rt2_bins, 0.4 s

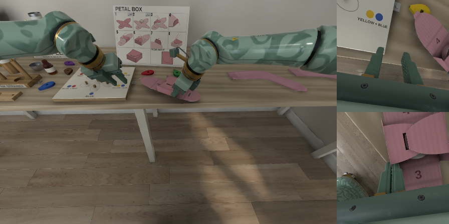R 627 -34 55, 25 38 -89, 88 -46 5, 1. L 648 183 100, 44 -19 -88, -1 -98 21, 34. Base. Head -1 48. Camera 237 -1 377, 66 -1 -75, -2 -100 0

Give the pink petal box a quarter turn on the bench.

0 130 122 127 128 129 150 255 128 128 128 128 128 128 176 128 128 128 128 128
